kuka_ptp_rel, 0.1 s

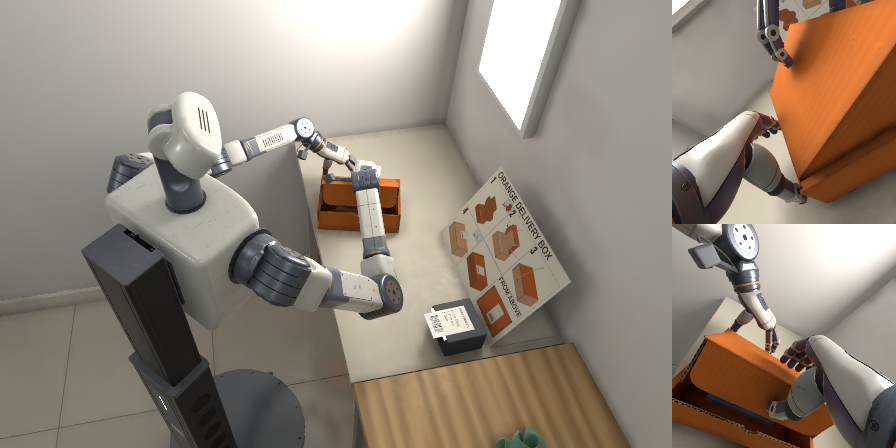R joints 40 19 -43 92 30 -57 15, 640 -21 932, 22 16 -96, 82 50 27, 61, tips 14 6 124, 21 82 125, 4 81 125, -13 82 122, -27 84 109. L joints 54 15 -44 43 83 -56 -57, 706 102 844, 4 -18 -98, -51 84 -17, 96, tips 15 10 123, 20 -104 125, 4 -105 125, -13 -105 122, -28 -103 103. Torso joints 741. Base. Camera -382 -703 2113, 53 41 -74, 61 -79 0

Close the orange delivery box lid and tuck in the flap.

R: PTP_REL {A1 -1.89, A2 0.47, A3 0.21, A4 0.44, A5 -1.30, A6 3.04, A7 0.02}
R: GRIP(44.1)
R: SET_thumb({thumb_x 0.3, thumb_y 1.3, thumb_z 0.4})
